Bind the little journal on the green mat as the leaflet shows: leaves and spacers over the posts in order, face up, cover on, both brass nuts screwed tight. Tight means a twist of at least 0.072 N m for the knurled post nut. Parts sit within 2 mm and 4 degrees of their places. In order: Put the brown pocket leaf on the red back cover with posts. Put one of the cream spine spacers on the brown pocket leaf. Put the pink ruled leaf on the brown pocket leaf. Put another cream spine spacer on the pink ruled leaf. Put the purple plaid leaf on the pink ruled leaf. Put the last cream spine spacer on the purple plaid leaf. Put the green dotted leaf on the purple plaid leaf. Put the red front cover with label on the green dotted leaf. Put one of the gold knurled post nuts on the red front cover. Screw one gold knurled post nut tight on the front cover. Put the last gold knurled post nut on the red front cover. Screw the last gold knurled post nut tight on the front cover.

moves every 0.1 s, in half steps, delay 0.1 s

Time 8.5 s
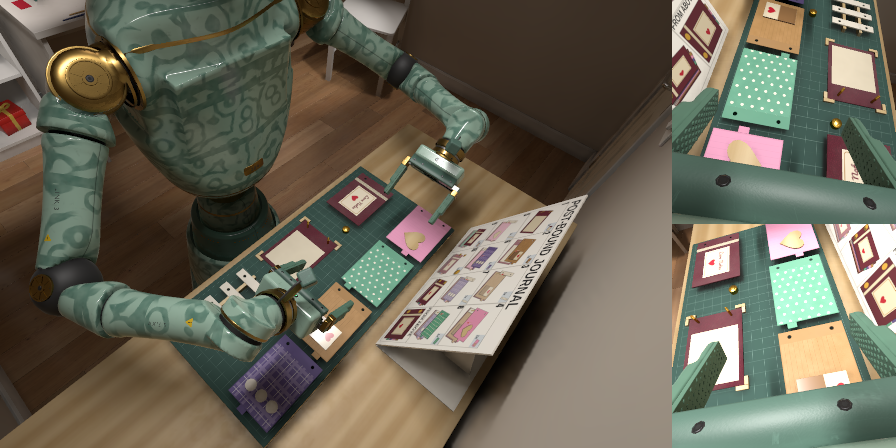C553 R509661332555557561574500433110e409640317 L553662381445557439426500567110e556639481

hold
hold
R506512501 L510508508
R513528501 L522518516
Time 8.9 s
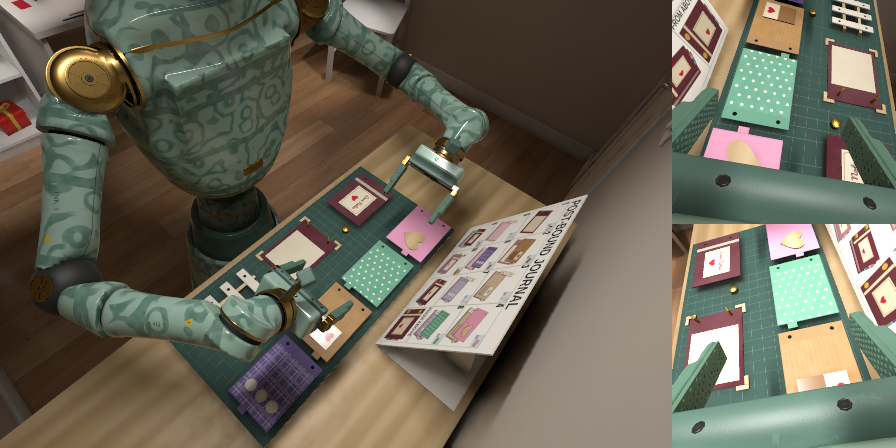C553 R509661332555557561574500433110e409640317 L553662381445557439426500567110e556639481

R523548501502500498500 L541534526
R533564501 L555544533498500502500
R535574500502500498500 L564552539
R533570501502500498500 L567556542498500502500
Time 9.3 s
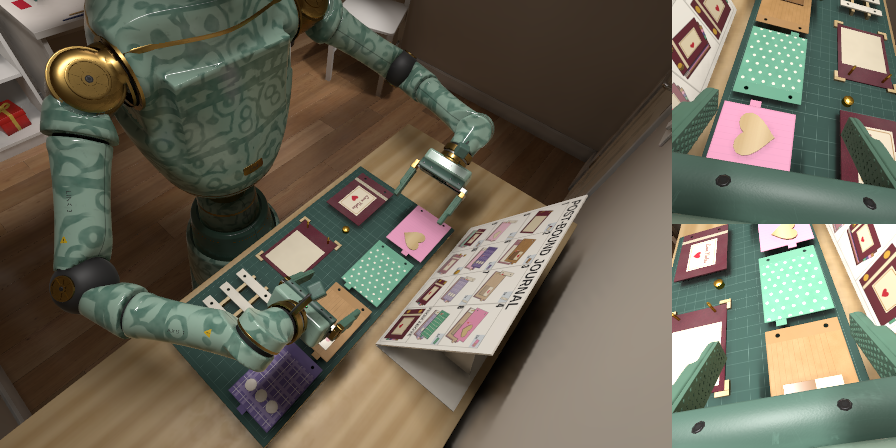C553 R515673332555556562575500433110e414644320 L563670387445556438426500567110e556639483

R525554501 L565554541498500500500
R516534500 L557548536
R508516500 L545536527500500500500
R502504500500500500500 L529522518
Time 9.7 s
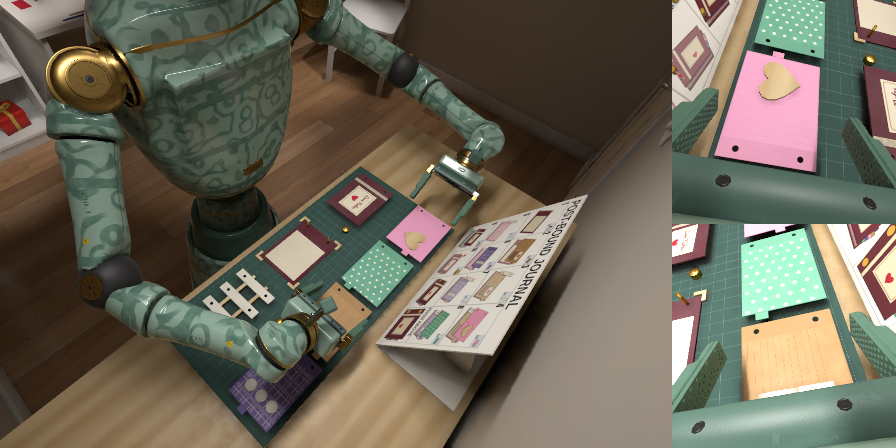C553 R519683332556555562575500434110e421647323 L576681395444555438426500567110e557638481

L512512509
hold
hold
L500498500
R500502502
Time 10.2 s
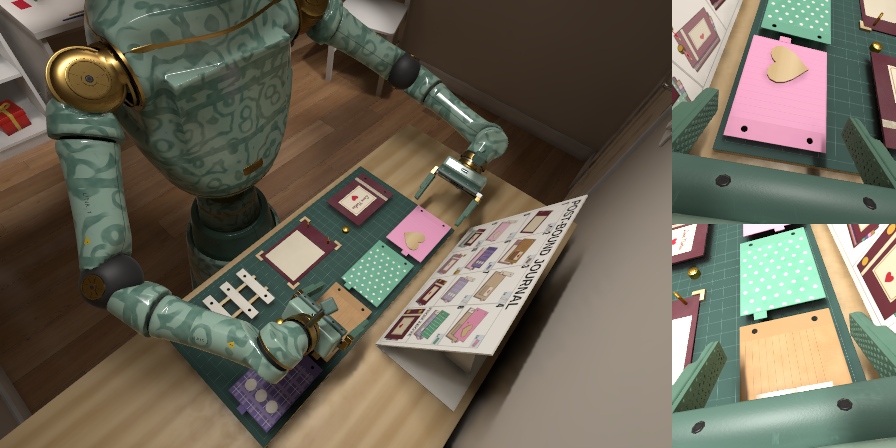C553 R519683332555555563575500434110e421647323 L578683397444555438426500567110e557638479

R504510507
R507518513
R507522513
R505524511
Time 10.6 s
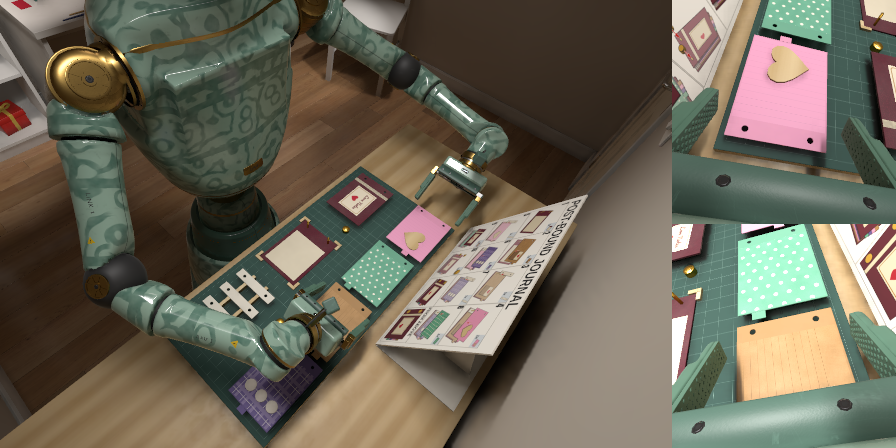C553 R521686333555555562575500434110e422648324 L578683397444555438426500567110e557637479

R502522508
R500520502
hold
R500504500
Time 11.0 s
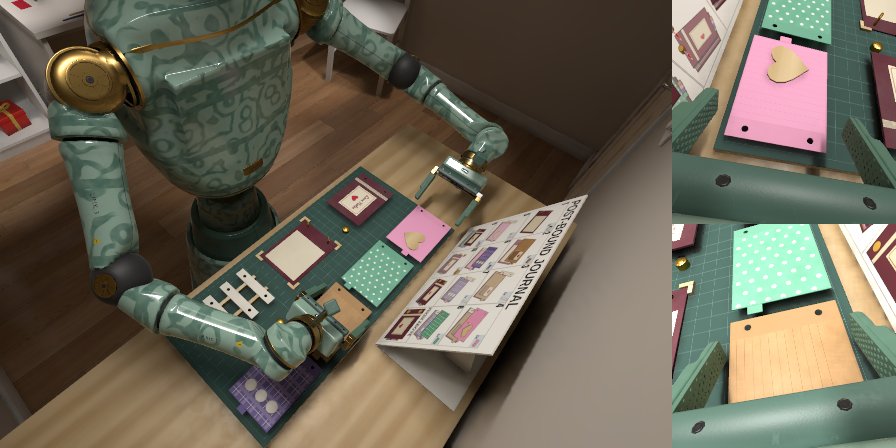C553 R521690334555555563575500434110e423650326 L578683397444555438426500567110e557637479

hold
R500498502500500500492
hold
R498498500500500500492
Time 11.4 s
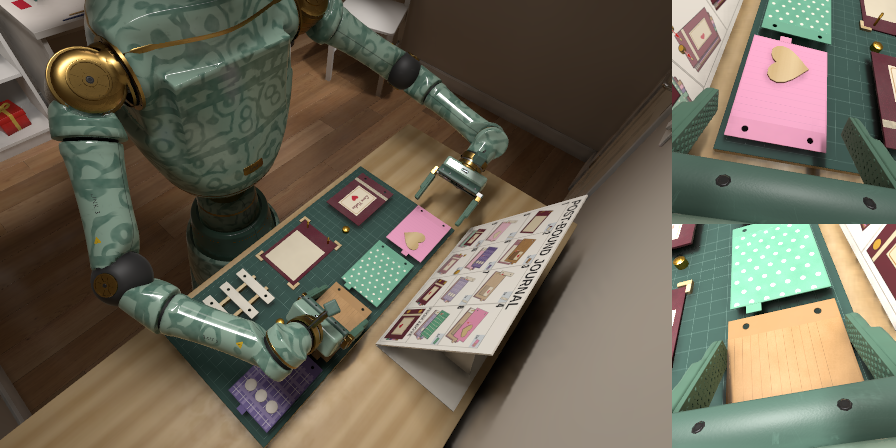C553 R521690334555555563575500434103e424650326 L578683397444555438426500567110e557637479

hold
hold
R500500500
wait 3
R500480500
R497464505
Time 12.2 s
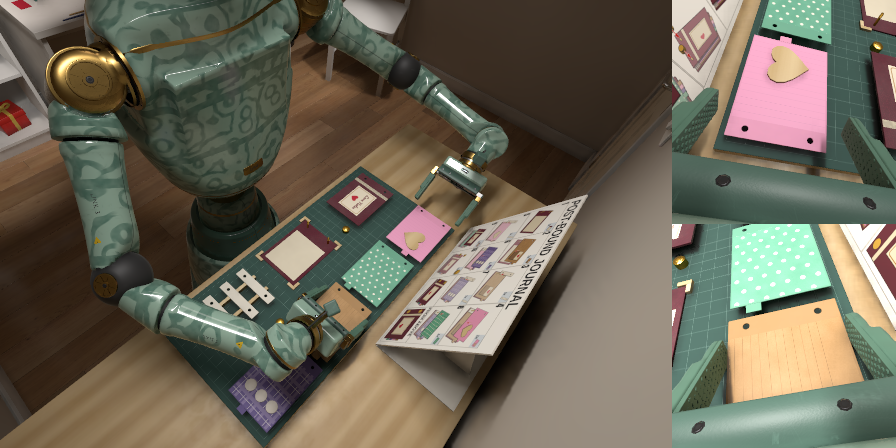C553 R521691334555555563575500434103e424650326 L578683397444555438426500567110e557637479

R483458522
R467464546
R452476570e434520509
R441490585
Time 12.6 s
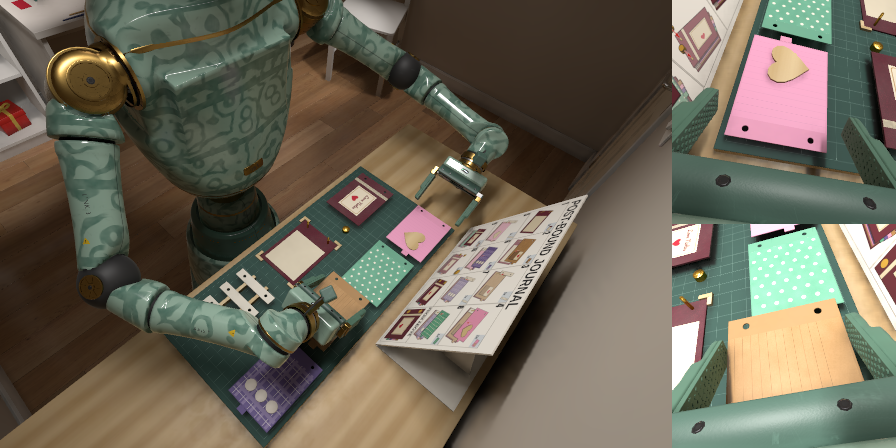C553 R518683339556555562574500433103e417649324 L578683397444555438426500567110e557637479

R436498590502500500500
R439500592
R442504589
R446508580
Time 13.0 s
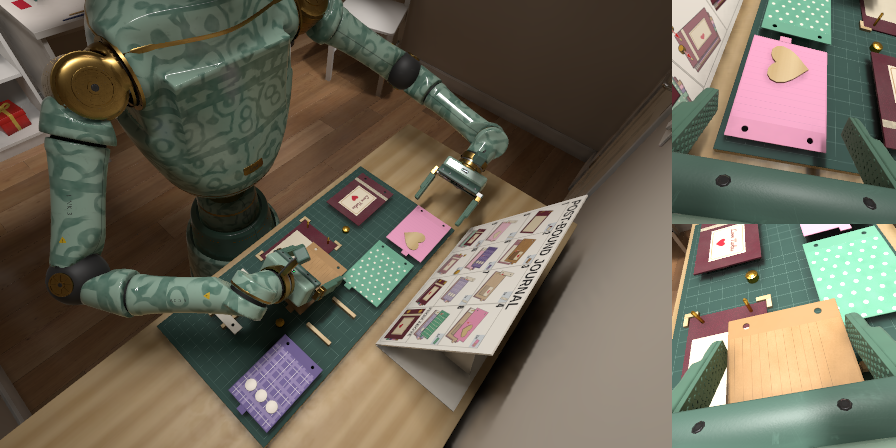C553 R506683357556555562574500433103e402654328 L578683397444555438426500567110e557637479

R458508561
R472506541
R486502520500500500500
R495500507
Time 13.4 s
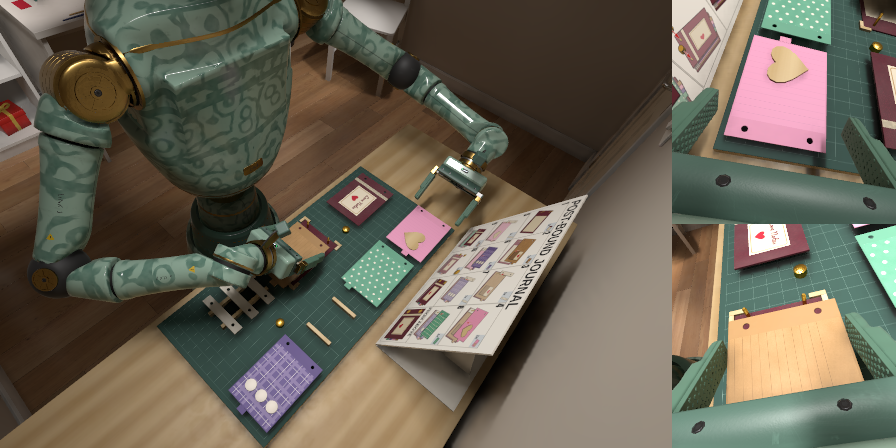C553 R497684371556555562574500433103e394655331 L578683397444555438426500567110e557637479

hold
hold
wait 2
R509500512
R520500524
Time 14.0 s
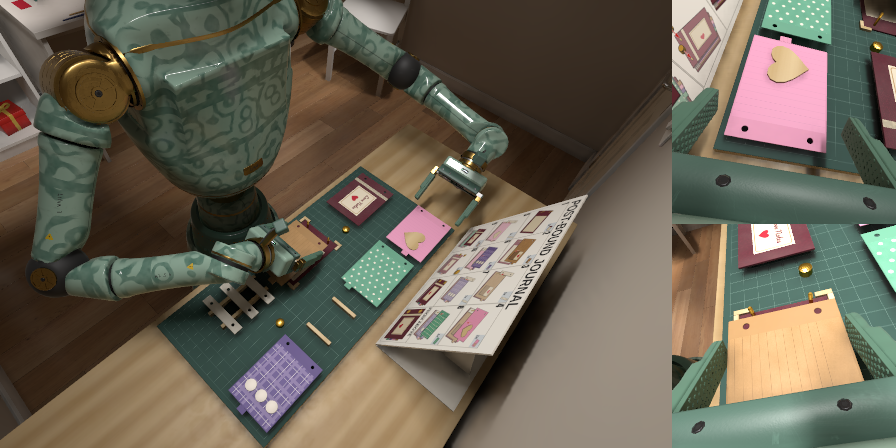C553 R497685372556555562574500433103e393655331 L578683397444555438426500567110e557637479

R525500529
R525500527500498500500
R515506519
R504510507
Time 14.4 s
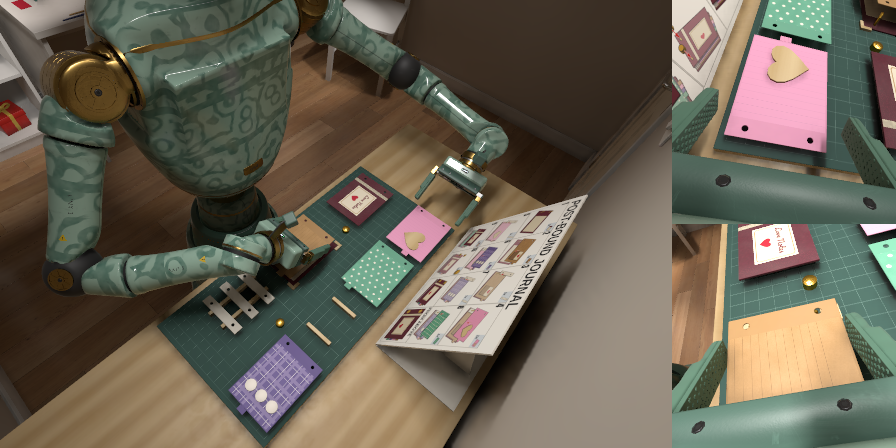C553 R501685377555555563575500434103e399658333 L578683397444555438426500567110e557637479

R498512500
R498512500
R500516500e499510513
R500518500e497510513
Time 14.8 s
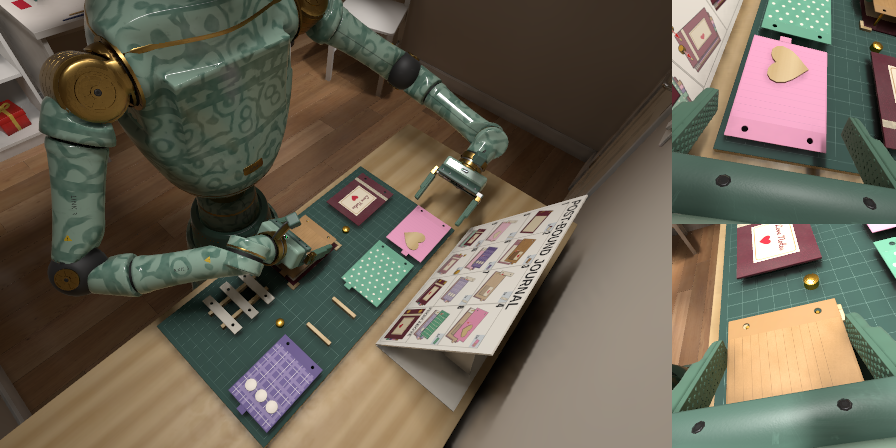C553 R502687378555555563575500434103e399659334 L578683397444555438426500567110e557637479

R500520500e498506509
R500520500500502500510
hold
R498504500
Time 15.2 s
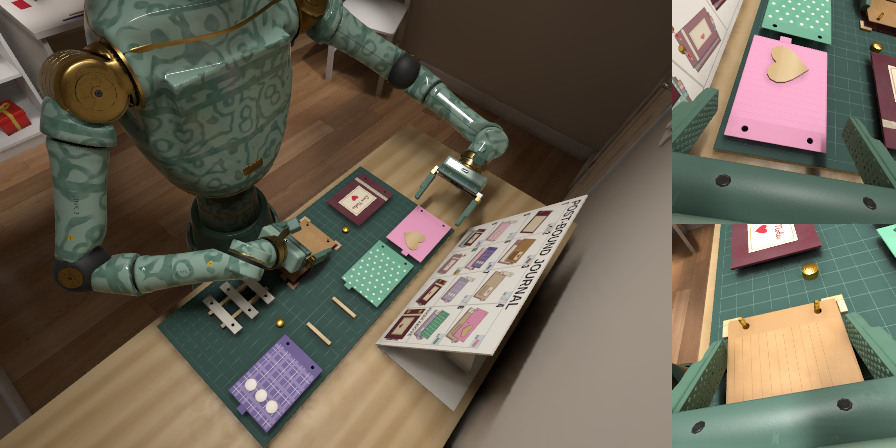C553 R502692378555555563575500434109e399661336 L578683397444555438426500567110e557637479

hold
hold
R500500500
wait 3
R500480500
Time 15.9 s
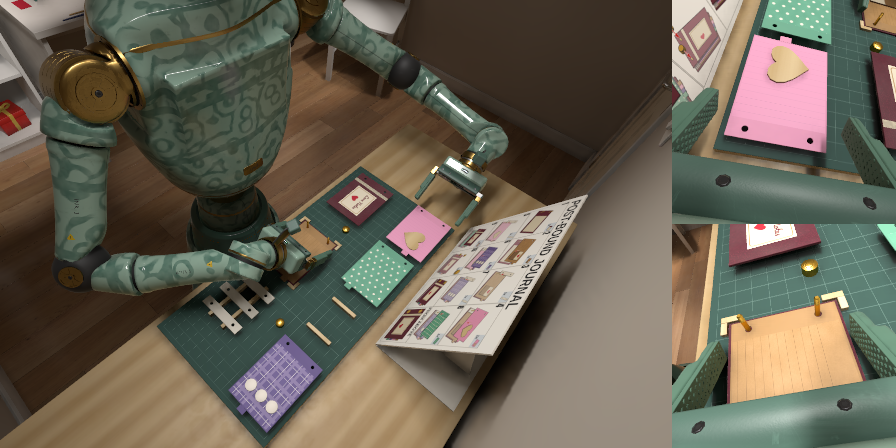C553 R502692378556555562575500433110e399661337 L578683397444555438426500567110e557637479

R497462497
R481458480498498500500
R462466459
R443478437496500501500
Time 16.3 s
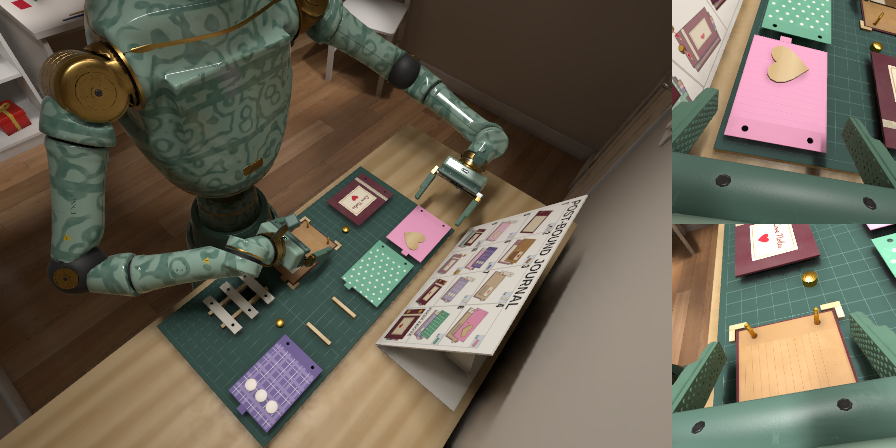C553 R501687376555555562575500434110e398658334 L578683397444555438426500567110e557637479

R431492423497500503500
R426498416497500503500
R425500414497500503500
R428500418497498503500
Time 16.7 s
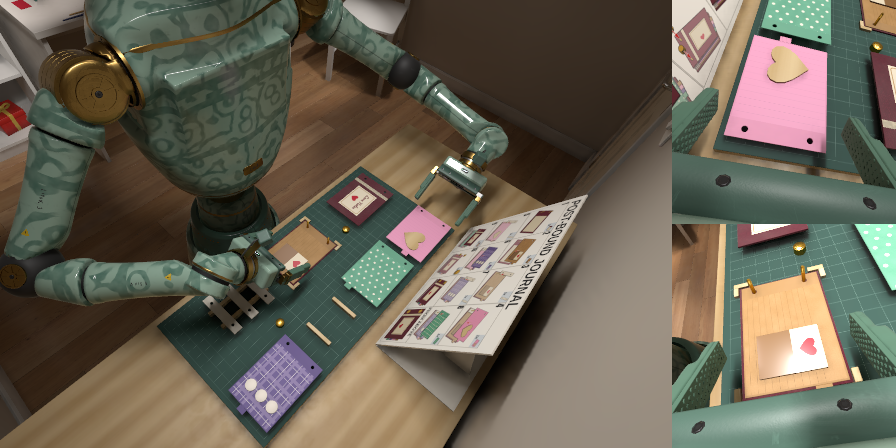C553 R487683361555557561574500433110e384648328 L578683397444555438426500567110e557637479

R434500425497498503500
R450500442
R467500462498500502500
R483500481
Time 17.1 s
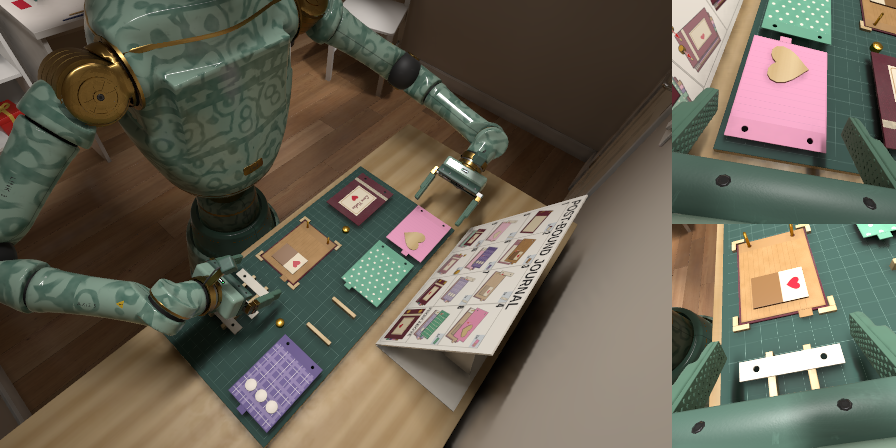C553 R474683345554559560575499433110e374637325 L578683397444555438426500567110e557637479

hold
hold
hold
hold
R504510507
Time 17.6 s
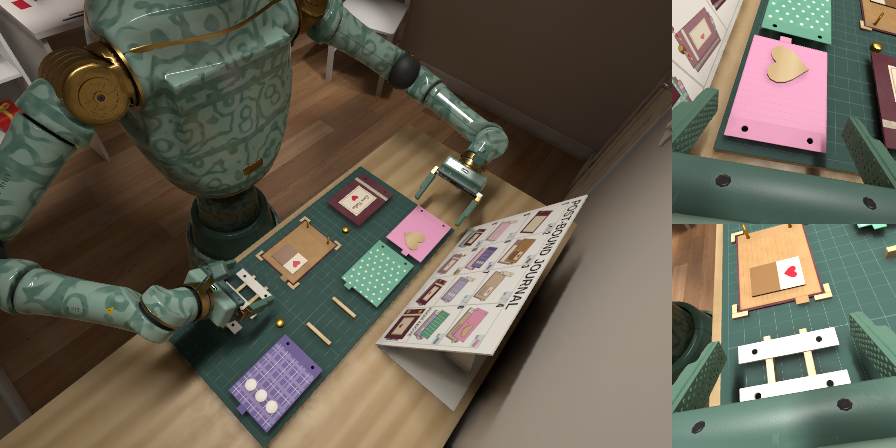C553 R472683343553560559575500433110e373636325 L578683397444555438426500567110e557637479

R507520513
R507526515
R505526511
R501524506
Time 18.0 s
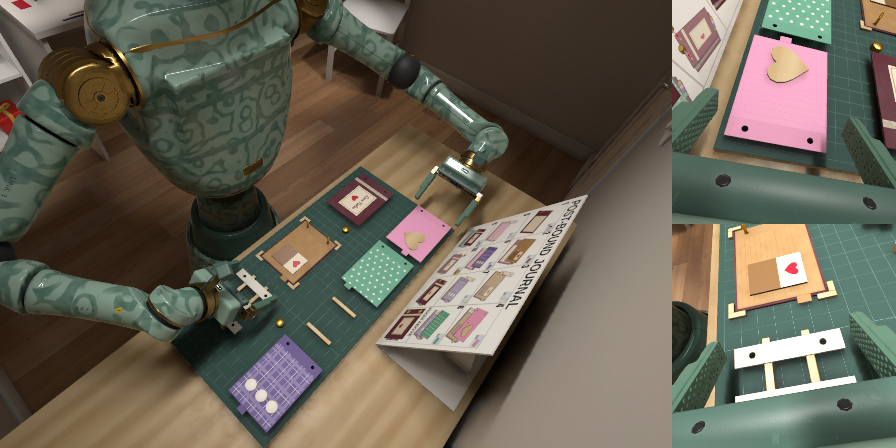C553 R473687345553560560575500434110e374638326 L578683397444555438426500567110e557637479

R500518502
R500510500
hold
hold
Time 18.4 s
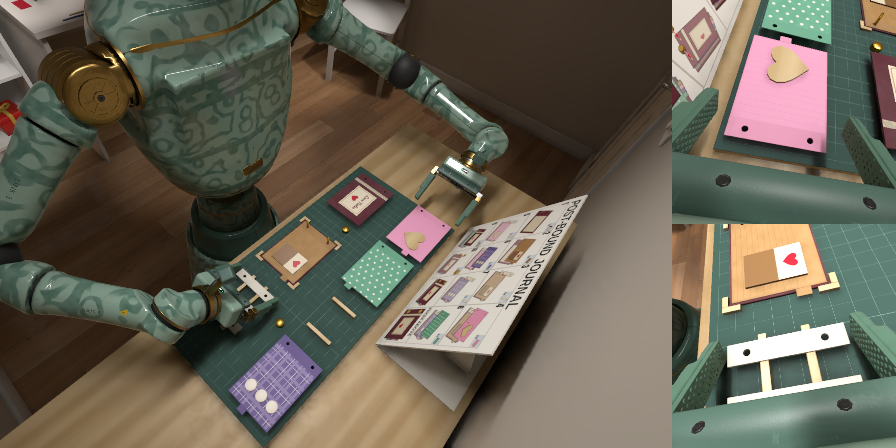C553 R473691345553560560575500434110e375640327 L578683397444555438426500567110e557637479

R500500500500500500492
hold
R498500502500500500492
R498498502
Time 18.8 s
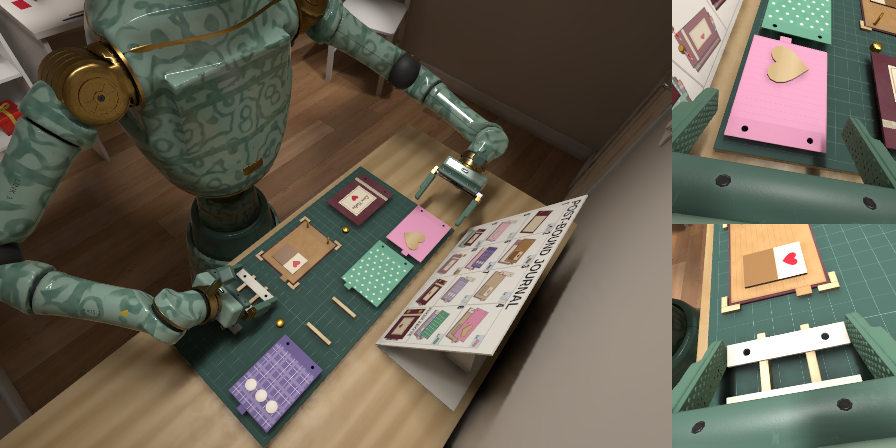C553 R473691345553560560575500434104e375640327 L578683397444555438426500567110e557637479

hold
R500500500500500500492
R500500500
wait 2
R500482500
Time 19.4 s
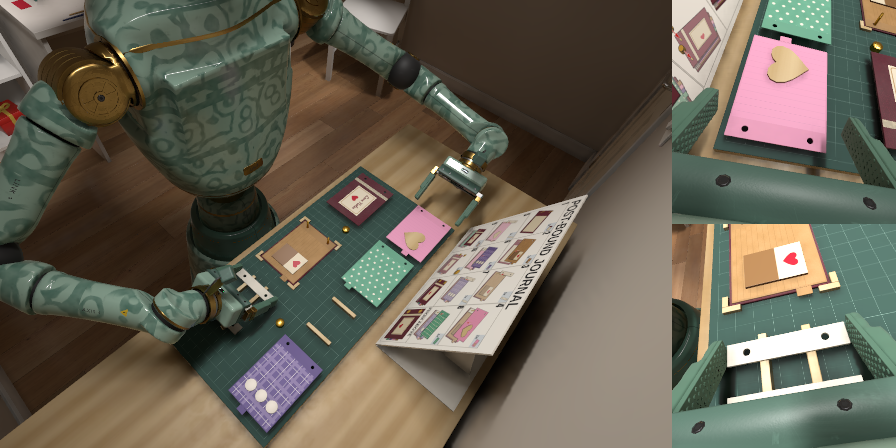C553 R473691346553560560575500434103e375640327 L578683397444555438426500567110e557637479

R503466505
R520464524
R540472548
R558484567e545544508
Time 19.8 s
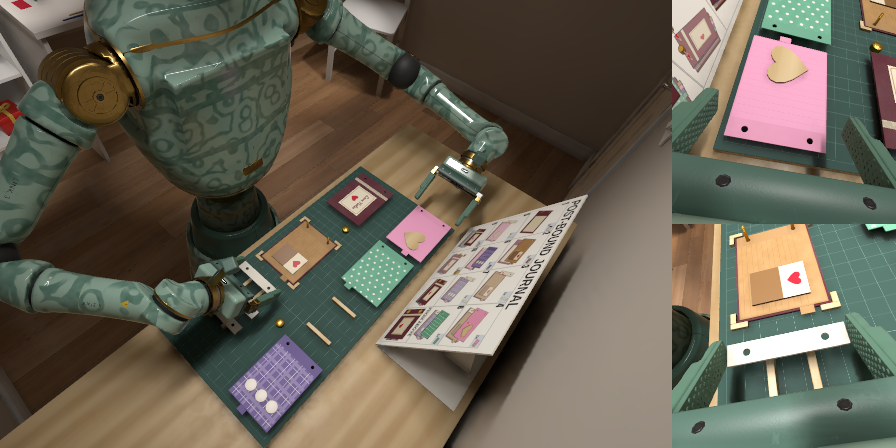C553 R476685349553560559575500433103e375639326 L578683397444555438426500567110e557637479

R566492575502500500500e558556513
R569498581e568556518
R569500581
R566502575
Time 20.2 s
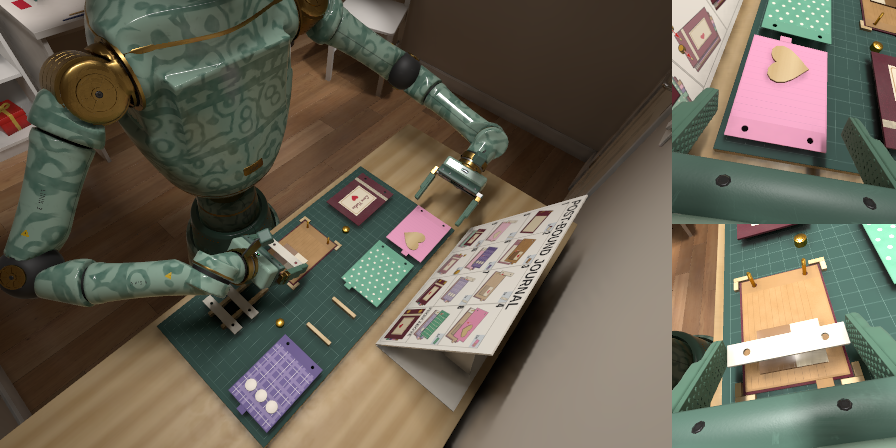C553 R490684365553560560575500434103e387649328 L578683397444555438426500567110e557638479

R559506569
R544506551
R528506533
R512504516
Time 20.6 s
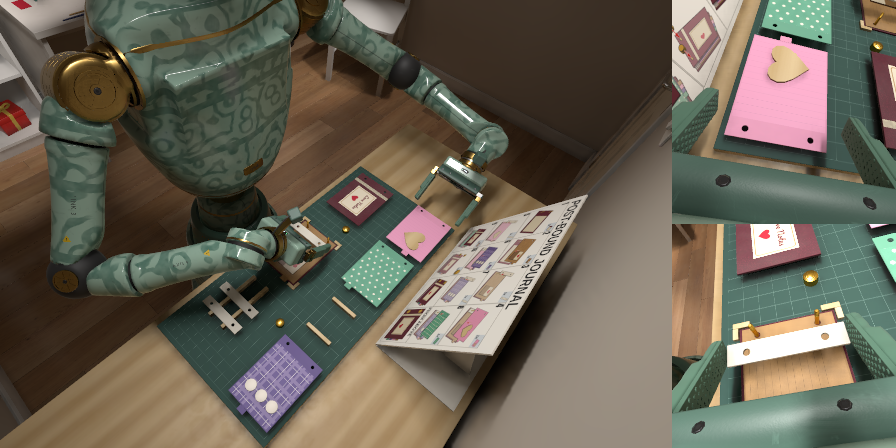C553 R502685377553560560575500434103e400657332 L578683397444555438426500567110e557637479

hold
hold
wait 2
R506500509
R514500515
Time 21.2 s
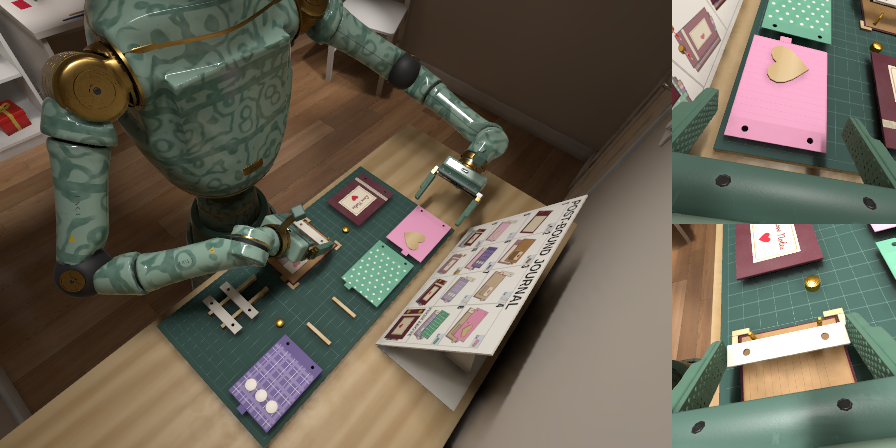C553 R503686379553560560575500434103e402658333 L578683397444555438426500567110e557637479

R517500521
R517502519 L498502500
R511506512 L495512497
R503510505 L493522495498498500500
